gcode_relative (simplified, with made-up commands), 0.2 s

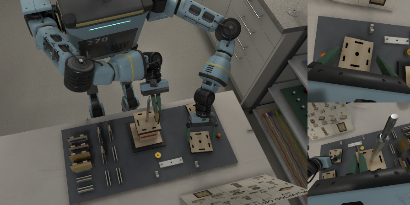R 458 95 244, 67 -8 -73, -12 -99 0, 6. L 577 283 66, 52 -16 -84, -28 -96 1, 110. Base. Camera 984 -207 1250, -47 25 -84, 38 92 7

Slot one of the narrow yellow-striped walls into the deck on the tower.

T1 G91 G1 X-0.5 Y-0.6 Z-1.1 A-0.2 B-0.2 C0.0 S0.0
